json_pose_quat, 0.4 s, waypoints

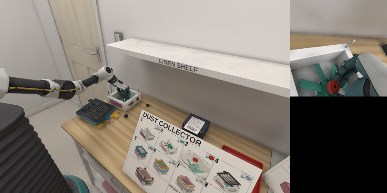R 620 -403 61, -1 -1 -100, 28 -96 0, 14, tips 9 33 123, 24 65 125, 6 60 124, -10 43 56, -22 42 51. Base. Camera -219 -768 647, 81 20 -55, 23 -97 -1
{"arm": {"position": [0.620, -0.403, 0.061], "rotation": [0.002, 0.990, 0.139, -0.006], "gripper": 0.014, "thumb": [0.009, 0.033, 0.123], "index": [0.024, 0.065, 0.125], "middle": [0.006, 0.060, 0.124], "ring": [-0.010, 0.043, 0.056], "little": [-0.022, 0.042, 0.051]}, "base": [0.000, 0.000, 0.000]}

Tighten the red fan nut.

{"arm": {"position": [0.624, -0.401, 0.062], "rotation": [0.001, 0.990, 0.140, -0.003], "gripper": 0.021, "thumb": [0.010, 0.030, 0.123], "index": [0.024, 0.068, 0.125], "middle": [0.006, 0.063, 0.124], "ring": [-0.010, 0.042, 0.056], "little": [-0.021, 0.041, 0.051]}}
